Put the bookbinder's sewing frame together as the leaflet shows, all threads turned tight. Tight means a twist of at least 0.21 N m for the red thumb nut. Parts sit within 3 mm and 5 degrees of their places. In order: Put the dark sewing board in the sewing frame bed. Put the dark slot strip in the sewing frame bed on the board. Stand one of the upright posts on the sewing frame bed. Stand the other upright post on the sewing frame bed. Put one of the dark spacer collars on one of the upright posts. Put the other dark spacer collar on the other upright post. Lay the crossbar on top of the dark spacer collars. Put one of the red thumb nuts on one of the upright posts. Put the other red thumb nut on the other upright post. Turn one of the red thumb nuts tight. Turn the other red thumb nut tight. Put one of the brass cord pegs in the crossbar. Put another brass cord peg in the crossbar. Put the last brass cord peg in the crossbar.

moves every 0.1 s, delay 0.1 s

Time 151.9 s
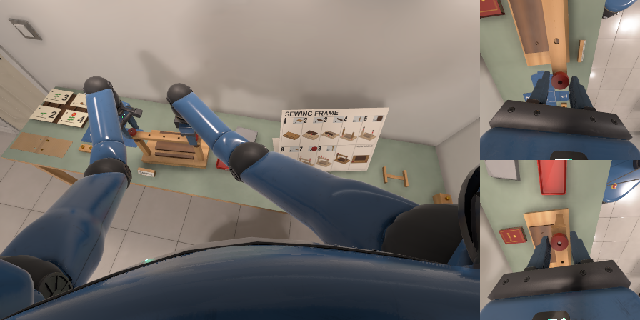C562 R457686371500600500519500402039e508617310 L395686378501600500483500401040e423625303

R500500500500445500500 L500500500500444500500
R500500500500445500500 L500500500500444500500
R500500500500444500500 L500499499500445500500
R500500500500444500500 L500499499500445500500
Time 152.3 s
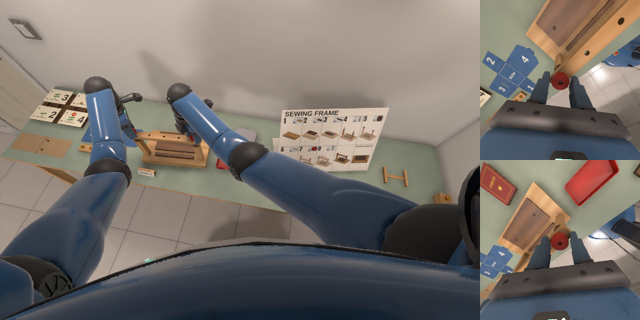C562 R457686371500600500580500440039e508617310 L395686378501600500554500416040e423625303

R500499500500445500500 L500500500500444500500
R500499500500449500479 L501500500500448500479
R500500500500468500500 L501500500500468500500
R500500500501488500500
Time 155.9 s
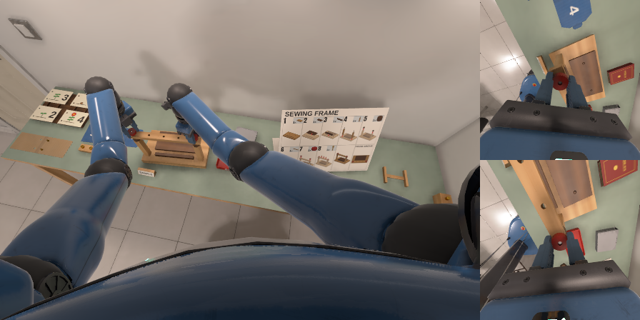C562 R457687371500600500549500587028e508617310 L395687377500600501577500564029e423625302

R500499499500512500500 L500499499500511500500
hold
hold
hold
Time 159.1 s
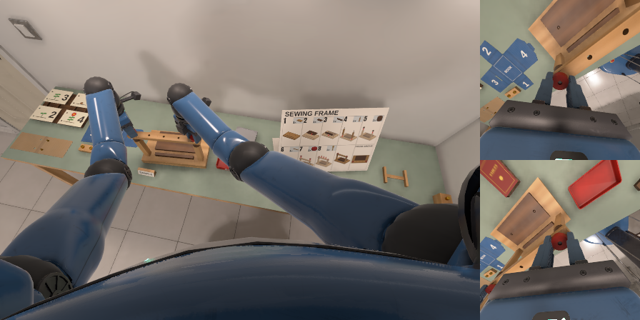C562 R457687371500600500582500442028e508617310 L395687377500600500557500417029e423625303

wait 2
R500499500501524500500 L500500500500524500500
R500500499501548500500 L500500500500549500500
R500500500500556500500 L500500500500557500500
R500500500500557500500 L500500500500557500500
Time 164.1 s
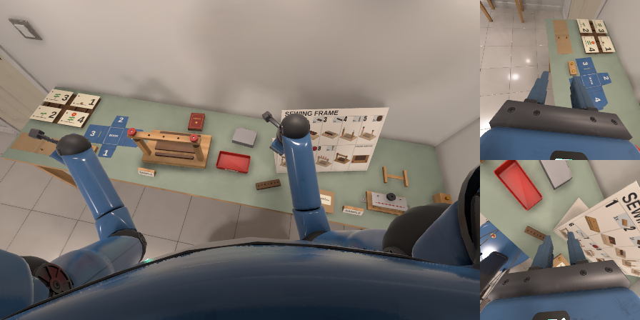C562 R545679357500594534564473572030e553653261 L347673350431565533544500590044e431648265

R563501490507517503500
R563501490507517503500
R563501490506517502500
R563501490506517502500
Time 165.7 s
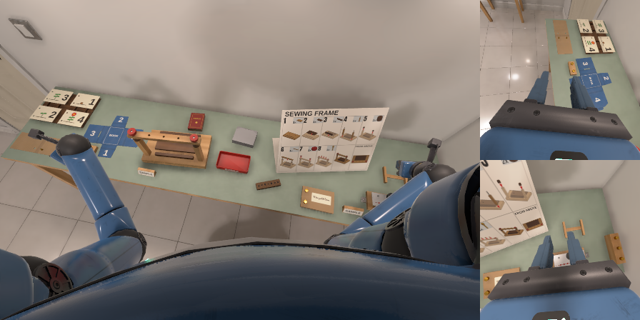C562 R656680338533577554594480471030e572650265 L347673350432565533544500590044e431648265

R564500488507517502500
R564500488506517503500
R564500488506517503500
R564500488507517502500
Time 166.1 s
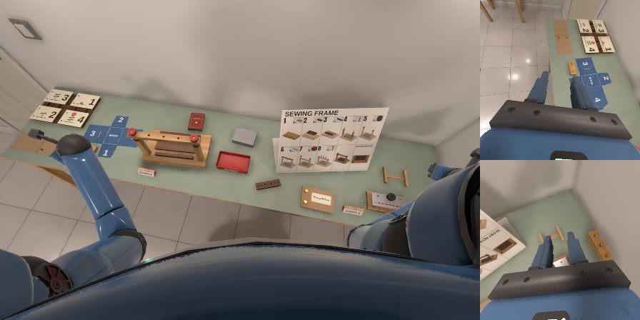C562 R684681333544573552584488447030e588645270 L347673350432565533544500590044e431648265

R564500488507517502500
R559500489506515502500
R551500490505513502500
R538500493504511502500
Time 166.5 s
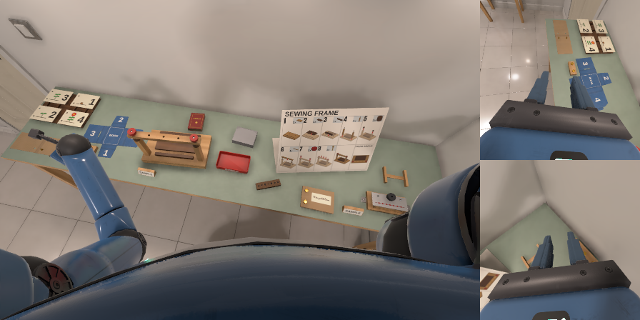C562 R710681328553570548569497428030e606634273 L347673350432565533544500590044e431648265

R525499495502507501500
R512499498501504500500
hold
hold
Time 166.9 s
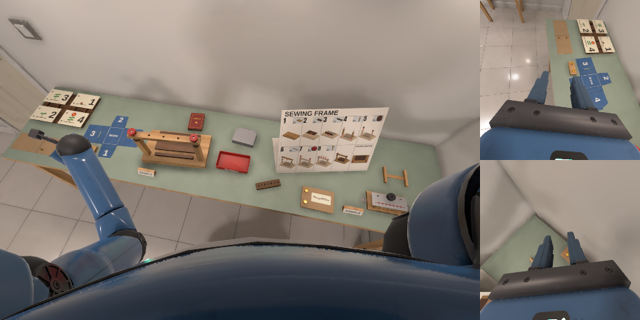C562 R719681326556569545562500422030e611630274 L347673350432565533544500590044e431648265

hold
hold
hold
R501501500
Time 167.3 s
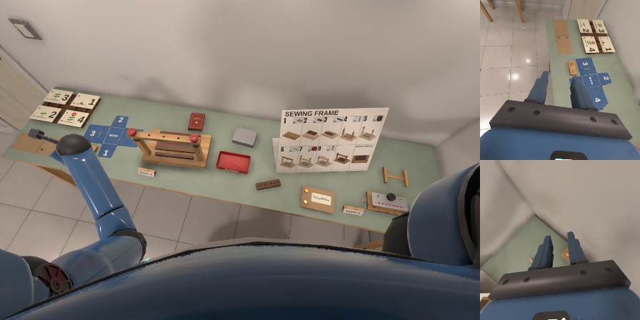C562 R719681326556569545562500422030e611630274 L347673350432565533544500590044e431648265

R501501501
hold
hold
hold
R500501500 L500501500
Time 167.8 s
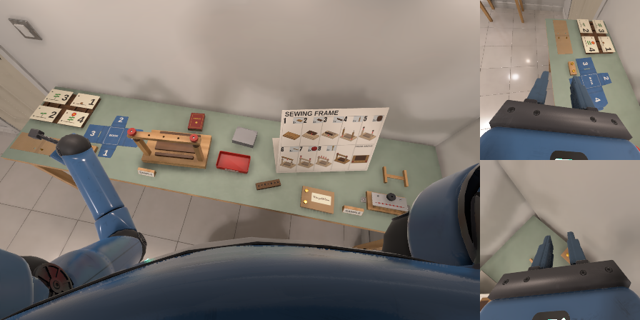C562 R720681326556569545562500422030e612629274 L347673350432565533544500590044e431648265

R500506500e500506500 L500506500e500507499
R500513500e500514500 L500513500e500514499
R500519500e500519500 L500519500e500519499
R500523500e501520500 L500523500e501521499
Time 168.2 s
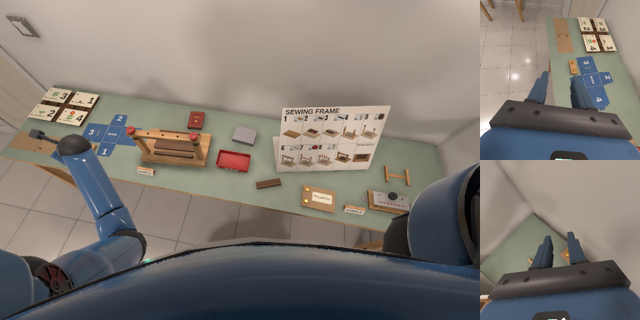C562 R720682326556569545562500422030e612629274 L347673350432565533544500590044e431648265

R500525500e501520500 L500525500e501521499
R500522499e500520500 L500523500e500521499
R500519499e500520500 L500520500e500520500
R500519500e500520500 L500519500e500520499
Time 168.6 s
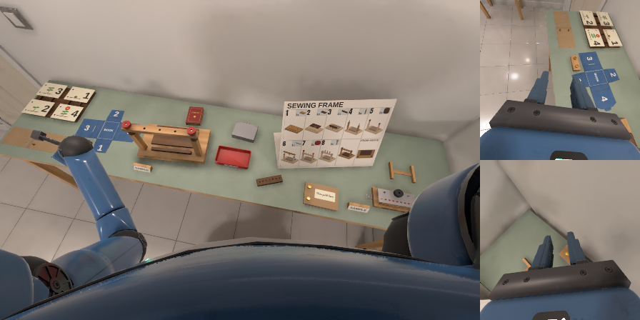C562 R719683326556569545562500422030e612629274 L347675350432565533544500590044e431648265

R500519500e500520500 L500519500e500520499
R500519500e500520500 L500519500e500520499
R500520500e500520500 L500519500e500520499
R500520500e500520500 L500520500e500520499
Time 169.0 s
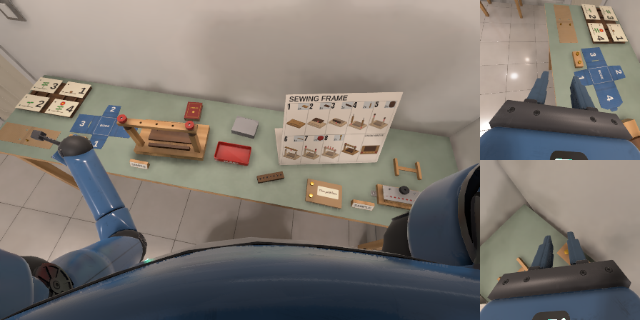C562 R720683326556569545562500422030e612629274 L347675350432565533544500590044e431648265

R500519500e500520500 L500520500e500520499
R500518500e500520500 L499519500e500520499
R500516500e499521500 L499516500e500520500
R500512500e499520499 L500511499e500518500
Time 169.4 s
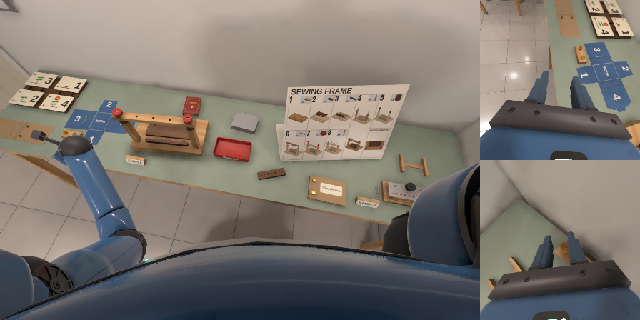C562 R720683326556569545562500422030e612629274 L347674350431565533544500590044e431648265

L500505500
L500501500
hold
R499501499
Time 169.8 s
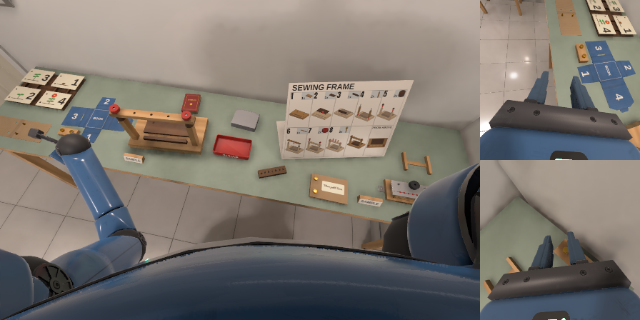C562 R720681326556569545562500422030e612629274 L347673350432565533544500590044e431648265

hold
R500501499
R500509497
R500517493499499500500
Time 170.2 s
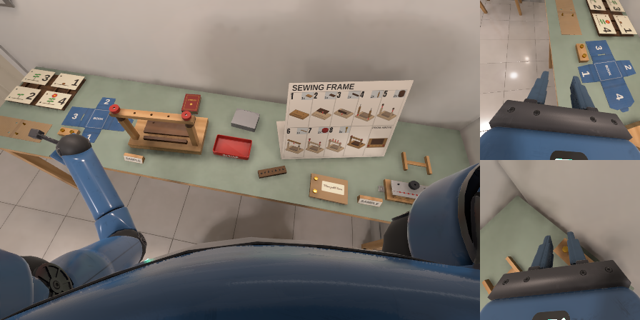C562 R720683326556569545562500422030e612629274 L347673350432565533544500590044e431648265

R500519494
R500516497500500500500
R500510499
hold
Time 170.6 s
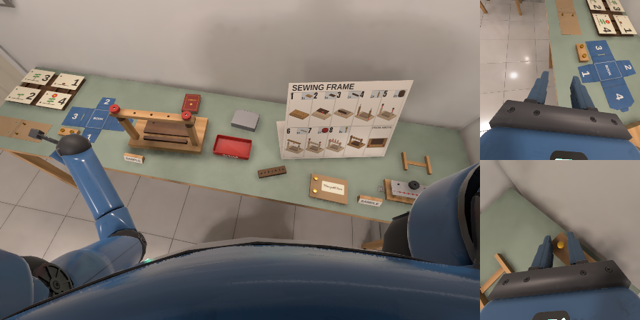C562 R719690324556570545563500422030e613628274 L347673350432565533544500590044e431648265

hold
R499500500
hold
hold
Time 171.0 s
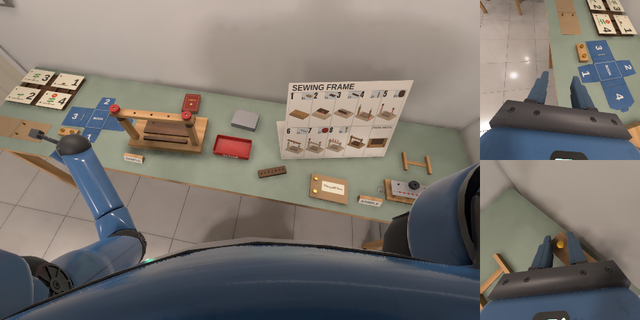C562 R719690324556570545563500422030e613628274 L347673350432565533544500590044e431648265

R499500500
hold
hold
hold
R500500500500500500476
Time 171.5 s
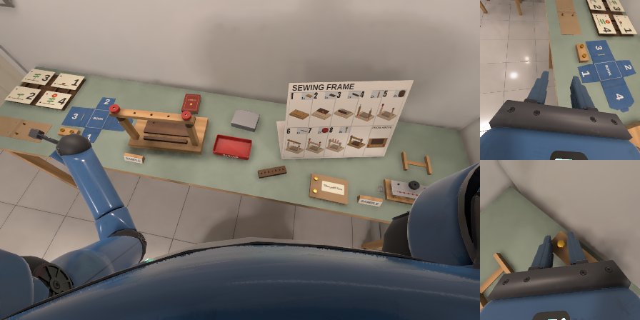C562 R719690324556570545563500422030e613628274 L347673350432565533544500590044e431648265

hold
hold
hold
hold
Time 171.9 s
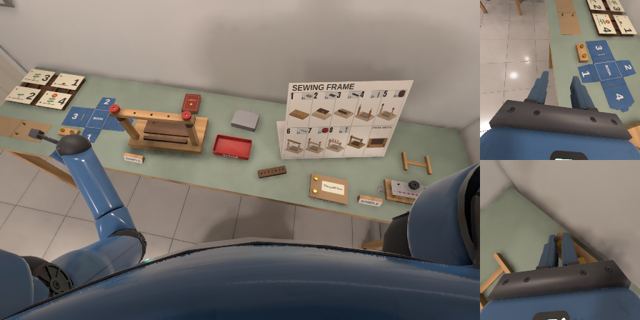C562 R719690324556570545563500422012e613628274 L347673350432565533544500590044e431648265

hold
R500495500
R500486500
R500478500
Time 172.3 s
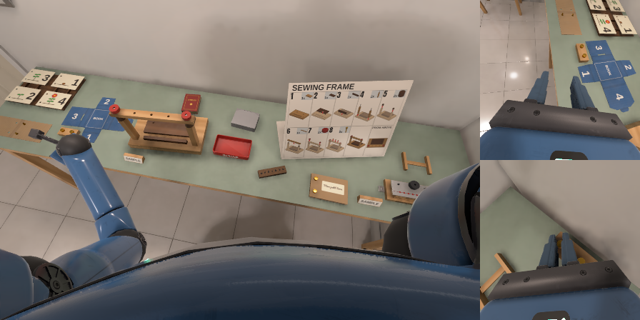C562 R719687324556570545563500422012e612629273 L347673350431565533544500590044e431648265

R500475499
R492476501500498500500
R476479505500495500500
R459482509500492500500
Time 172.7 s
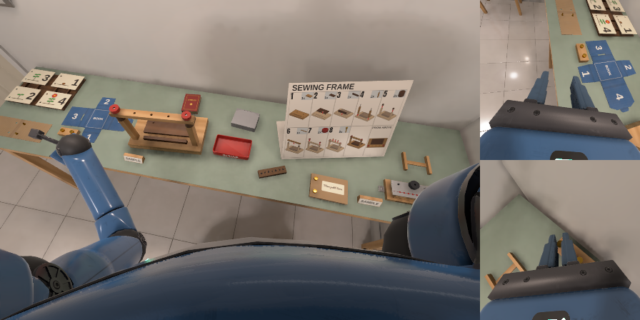C562 R714677325554570547565500424012e606634272 L347673350431565533544500590044e431648265

R445486512500489500500
R437488514501486500500
R435489514501486500500
R435489514500486500500
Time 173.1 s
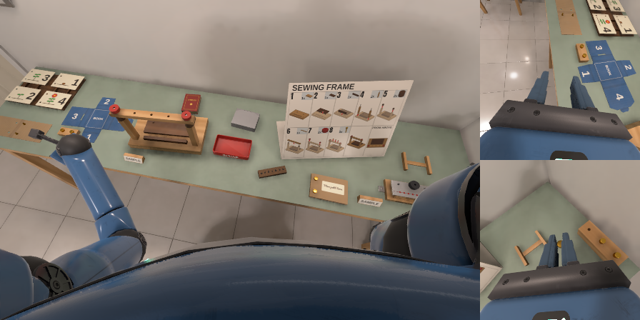C562 R688671330545569556578500437012e589645268 L347673350432565533544500590044e431648265

R435490514500486500500
R435490513500486501500
R435490513500486501500
R435490514501486500500
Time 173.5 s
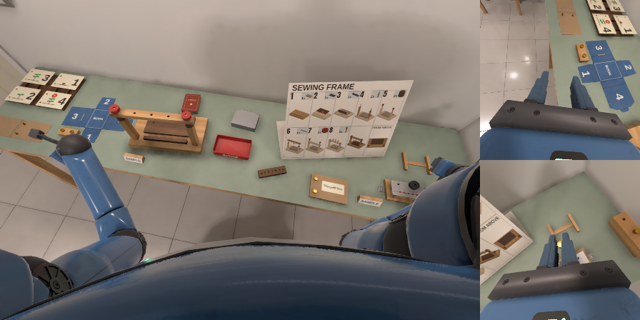C562 R660667336533570563589499454012e573650264 L347673350431565533544500590044e431648265

R434489514501485500500
R434489513500485501500
R435490513500486501500
R435490513500486500500
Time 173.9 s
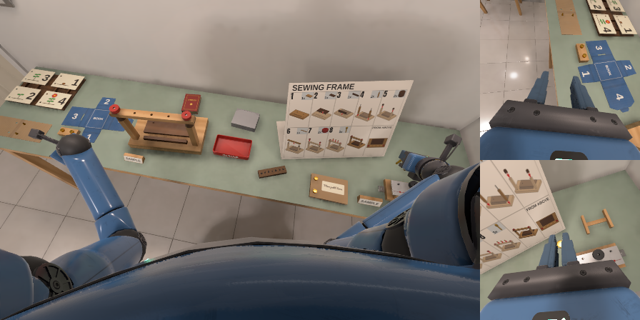C562 R631662341519570569596499473012e560652259 L347673350431565533544500590044e431648265

R434489513500486500500
R434489513501486501500
R434489513501486501500
R434489512500486501500
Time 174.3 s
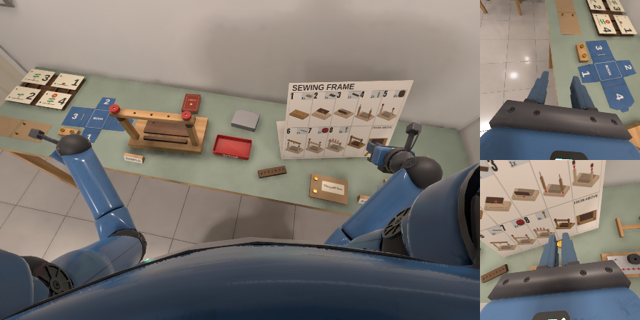C562 R603657347505570572600499493012e552653252 L347673350432565533544500590044e431648265

R435489512500486501500
R434490512500485501500
R434490512500485500500
R434489512501486500500
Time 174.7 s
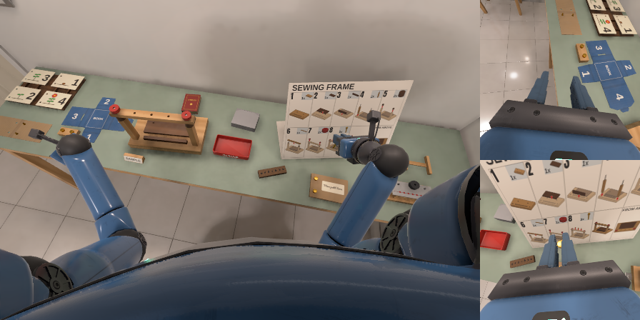C562 R574652351491570571599499514012e551652248 L347673350431565533544500590044e431648265

R434489512501486501500
R434489512500486501500
R434489512500486501500
R434489512500486501500
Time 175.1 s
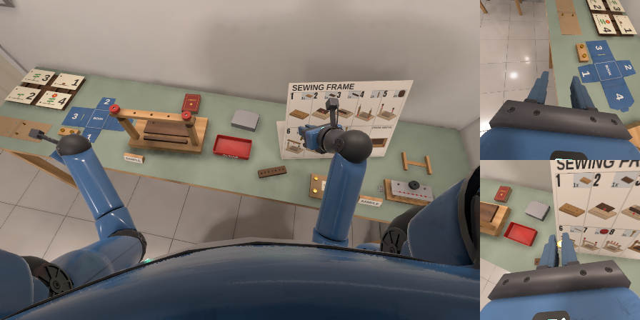C562 R545647356476570568594499534012e554653252 L347673350431565533544500590044e431648265

R434489512500486501500
R433489511500486501500
R433489511500485500500
R433488511500485500500
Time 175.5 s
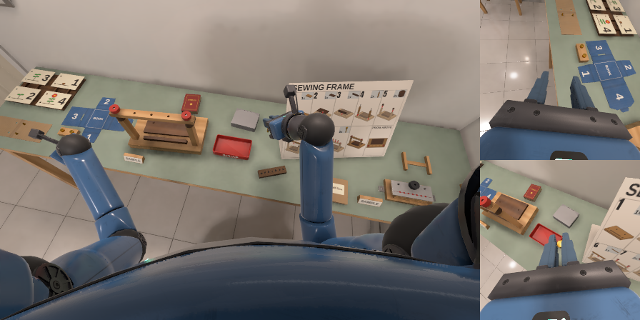C562 R517643361463570561585499553012e552652265 L347673350431565533544500590044e431648265

R434488511500486501500
R434489510500486501500
R434489510500486501500
R433488510500486501500
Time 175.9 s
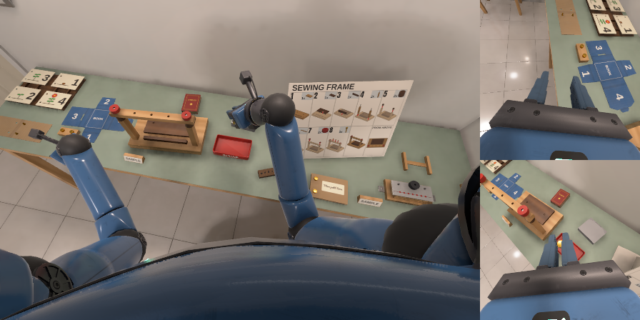C562 R492638365452570553574500567012e545650276 L347673350431565533544500590044e431648265

R434488510500486500500
R434488510500486500500
R434488510500486501500
R435488510500486501500
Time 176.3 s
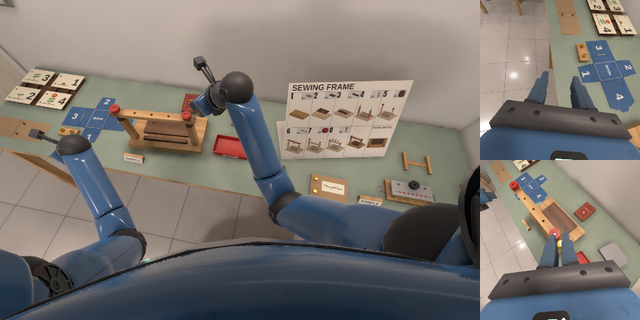C562 R460633369441570540557500582012e529640293 L347673350431565533544500590044e431648265

R435488510501486500500
R434488509501486501500
R435488509500487501500
R441496508500488501500
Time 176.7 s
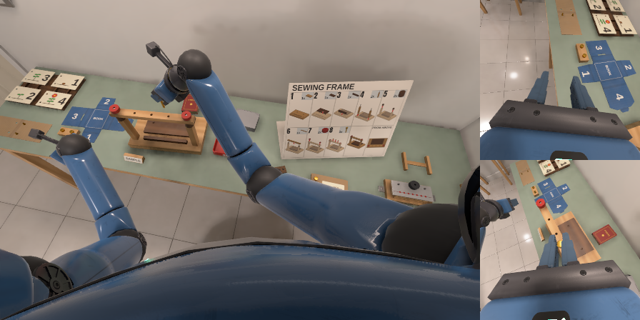C562 R432628374434570528539500592012e514627304 L347673350431565533544500590044e431648265

R451511507500490500500
R467521505500493500500
R484523502
R496518500501499501500
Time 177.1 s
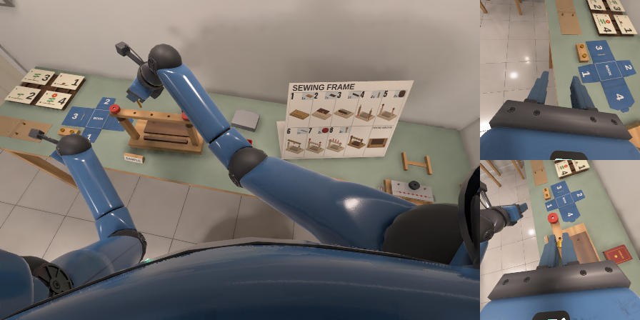C562 R417636376432570520529500596012e508619307 L347673350432565533544500590044e431648265

R500509500
hold
R500499500
hold
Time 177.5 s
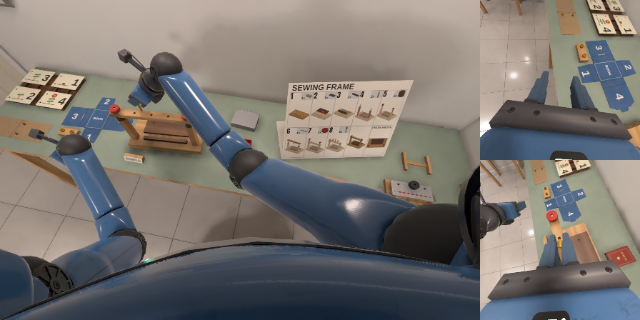C562 R417638376431570521529500596012e508620307 L347673350432565533544500590044e431648265

R495500500
R486500501
R481500501
R484502500
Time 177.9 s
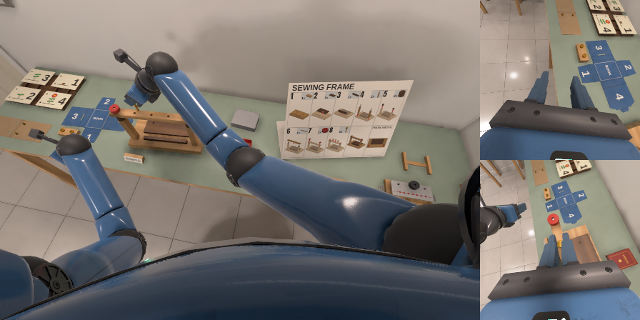C562 R413638376432570521529500596012e506619307 L347673350432565533544500590044e431648265

R490502500
R496502500500500501500
R500503500
R501505500
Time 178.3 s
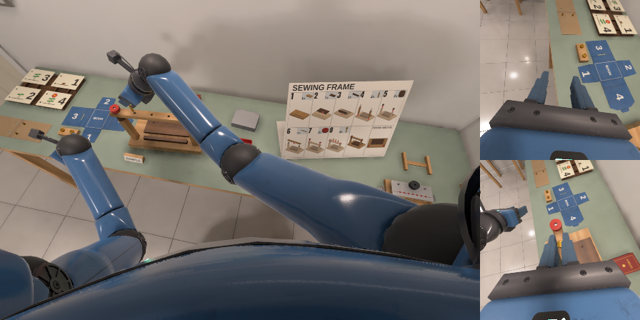C562 R409640376431570520528500596012e503616308 L347673350432565533544500590044e431648265

R501505500
R500505500
R500505500
hold
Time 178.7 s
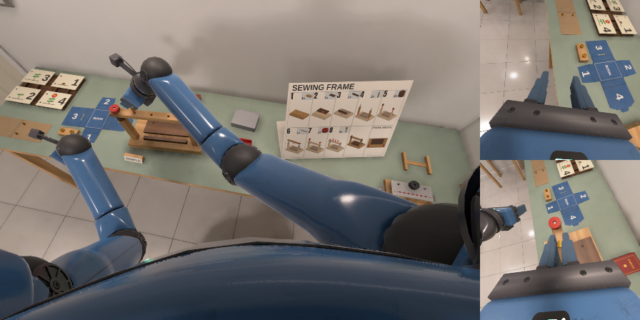C562 R409642376431569520528500596012e504616307 L347673350432565533544500590044e431648265

hold
hold
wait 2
R501499499
R501498499
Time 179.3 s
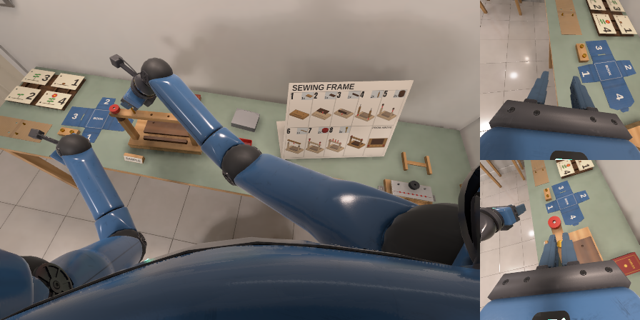C562 R409642376431569521528500596012e504616307 L347673350432565533544500590044e431648265

hold
hold
R500500500
R500501500
R500508500
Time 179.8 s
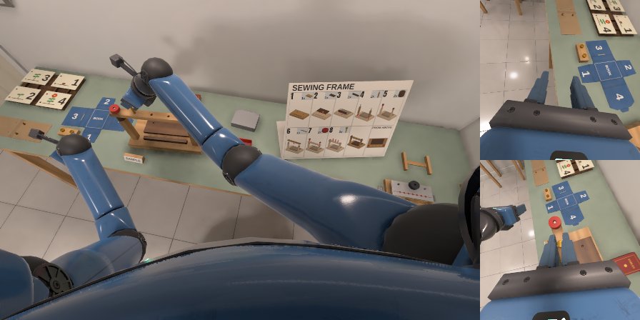C562 R409642376431569520528500596012e504616307 L347673350432565533544500590044e431648265

R500517500
R500520500
R501518499
R501511499
